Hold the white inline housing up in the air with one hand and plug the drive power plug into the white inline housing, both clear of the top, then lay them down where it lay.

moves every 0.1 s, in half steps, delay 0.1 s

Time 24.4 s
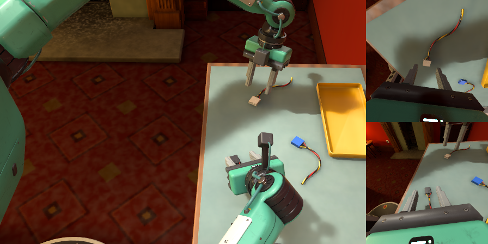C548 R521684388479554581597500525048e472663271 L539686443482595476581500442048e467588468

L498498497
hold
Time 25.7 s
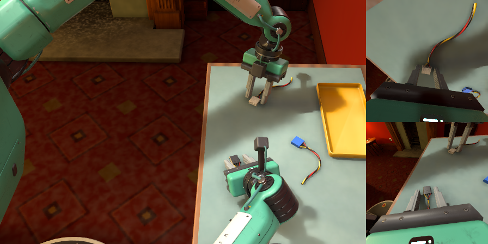C548 R519693392475554580595500530036e471666278 L538695442483596476582500442036e473586461

hold
L500500500
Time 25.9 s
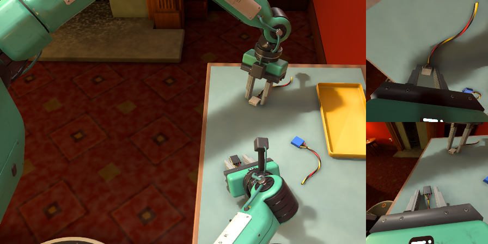C548 R519693392475554580595500530036e470666278 L538695442483596476582500442036e473586460

hold
hold
R497500499499504498496 L497498499500500500496
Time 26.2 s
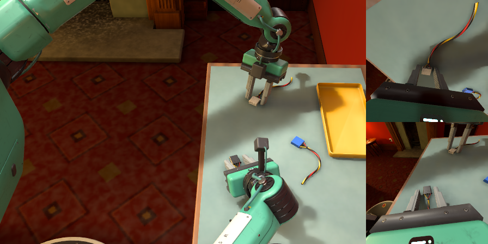C548 R519693392474554580595500530036e470666278 L538695442483596476582499442036e473586460

R497494499499506498493 L497496499500500500492
R497494499499506498500
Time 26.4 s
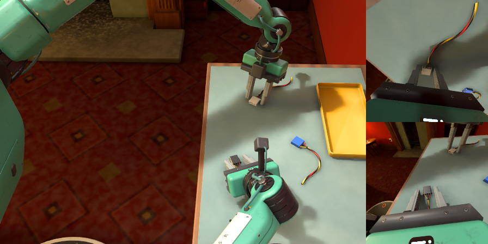C548 R519693392476554581596500529029e470666277 L538695442483596476581499442028e473586461

hold
hold
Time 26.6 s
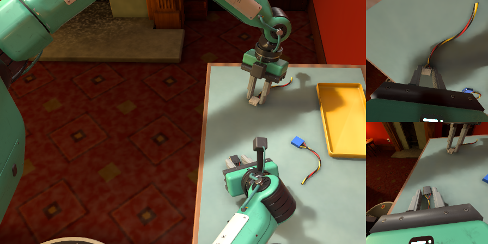C548 R519693392477554581596500527029e470666276 L538695442483596476581499442028e473586461

hold
R498496497500500500471 L499496498500500500472
